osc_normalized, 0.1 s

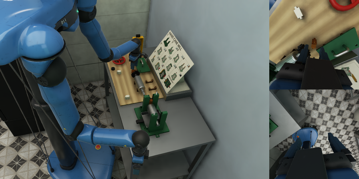R 422 -266 222, 0 0 -100, 0 -100 0, 94. L 312 587 94, 0 0 -100, 42 91 0, 40. Base. Camera 404 -734 1253, -4 68 -73, 99 12 6

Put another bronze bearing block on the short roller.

[0.000, 0.000, 0.000, 0.000, 0.000, 0.000, -1.00, -0.007, -0.001, -0.058, 0.000, 0.000, 0.000, 0.14, 0.000, 0.000, 0.000]
